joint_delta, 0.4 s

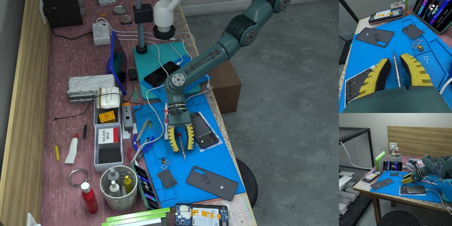R joints -23 -8 49 36 57 -62 93, 365 304 16, 3 82 -57, 100 -4 0, 27. Torso joints 339. Camera 549 1008 1034, -13 -65 -75, -98 19 0

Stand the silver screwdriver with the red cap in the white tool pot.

R516483512510498483496499
